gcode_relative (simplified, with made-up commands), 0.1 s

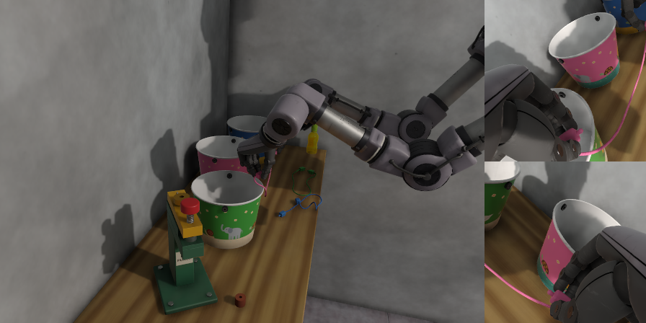R 643 -140 145, -2 12 -99, 96 27 2, 8, tips 15 35 124, 22 59 125, 5 57 125, -12 43 56, -28 40 51. L 645 134 190, -5 -13 -99, -80 60 -4, 9, tips 15 -35 124, 21 -58 126, 5 -59 125, -12 -43 56, -28 -40 51. Base. Camera 509 1030 627, 18 -89 -41, -97 -22 4

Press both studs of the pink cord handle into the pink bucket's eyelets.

T1 G91 G1 X0.0 Y0.0 Z0.0 A0.0 B0.0 C0.0 S0.0
T2 G91 G1 X0.0 Y0.0 Z0.0 A0.0 B0.0 C0.0 S0.0
T2 M100 (thumb) -1.2 0.2 0.9
M100 (base) 16.7 -16.8 -1.2
